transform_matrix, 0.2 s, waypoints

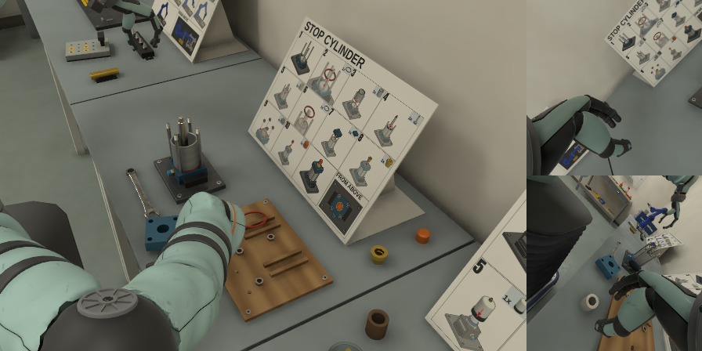R 368 -198 69, 0 0 -100, 17 99 0, 44, tips 13 11 104, 20 68 105, 5 68 105. L 470 332 214, 0 0 -100, -100 0 0, 30, tips 13 -18 105, 20 -61 106, 5 -60 105. Camera 221 -711 687, 36 68 -64, 88 -47 0
right matrix: -0.985 0.172 0.002 0.368 0.172 0.985 0.001 -0.198 -0.002 0.001 -1.000 0.069; gripper: 0.044; thumb: 0.013 0.011 0.104; index: 0.020 0.068 0.105; middle: 0.005 0.068 0.105
left matrix: 0.002 -1.000 0.000 0.470 -1.000 -0.002 -0.003 0.332 0.003 0.000 -1.000 0.214; gripper: 0.030; thumb: 0.013 -0.018 0.105; index: 0.020 -0.061 0.106; middle: 0.005 -0.060 0.105

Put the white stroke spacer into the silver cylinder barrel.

right matrix: -1.000 -0.001 0.001 0.354 -0.001 1.000 0.000 -0.180 -0.001 0.000 -1.000 0.051
left matrix: 0.002 -1.000 0.000 0.470 -1.000 -0.002 -0.003 0.331 0.003 0.000 -1.000 0.214; index: 0.021 -0.061 0.106
